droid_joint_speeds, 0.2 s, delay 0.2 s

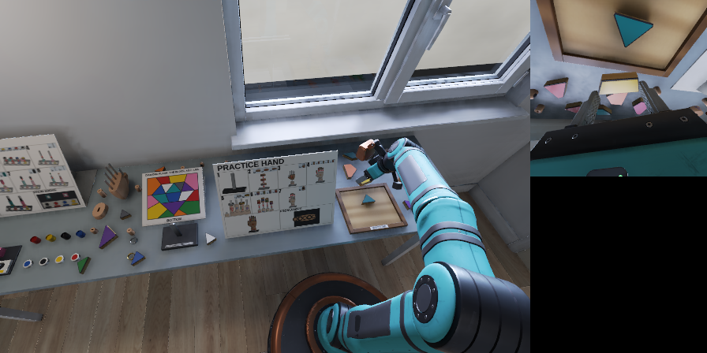R joints 46 -6 124 20 53 -64, 475 -338 73, 32 5 -94, -13 99 1, 69. Camera 140 298 898, 51 -26 -82, -45 -89 1

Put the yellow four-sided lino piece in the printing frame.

[0.02, -0.04, 0.07, -0.05, -0.08, 0.20, 0.39]
